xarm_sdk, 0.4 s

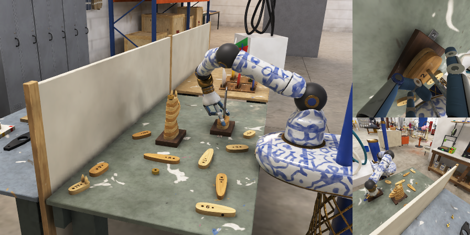R 435 -283 47, -35 -2 -94, -94 -2 35, 115, tips 0 26 97, 73 43 147, -75 41 147. Base. Camera 208 1256 627, 26 -90 -35, -96 -29 3
arm.set_servo_cartesian([435.2, -283.1, 47.4, 159.5, -0.5, -88.6])
arm.set_gripper_position(687)
arm.move_thumb(0.0, 26.4, 97.5)
arm.move_index(73.4, 42.6, 146.8)
arm.move_middle(-74.7, 40.6, 146.7)
base.move(0.0, 0.0, 0.0)

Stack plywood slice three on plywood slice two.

arm.set_servo_cartesian([455.0, -282.6, 78.6, 159.5, -0.5, -88.6])
arm.set_gripper_position(696)
arm.move_thumb(0.0, 26.3, 97.5)
arm.move_index(79.3, 45.5, 143.3)
arm.move_middle(-74.3, 42.5, 145.4)
base.move(-0.1, 0.0, 0.0)
